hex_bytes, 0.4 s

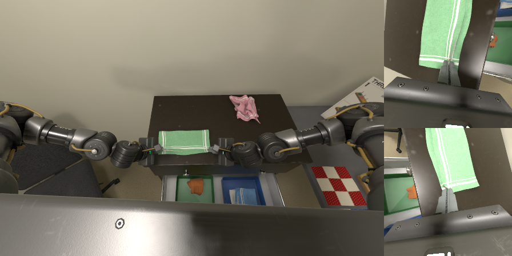R 93 635 291, -50 75 44, 1 -50 87, 1. L -151 639 295, 38 80 46, -1 50 -86, 2. Base. Camera 1052, 0 84 54, 100 0 0

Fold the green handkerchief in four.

7F37E6815800800800FF47FB81E7F0800800800FFF800800800
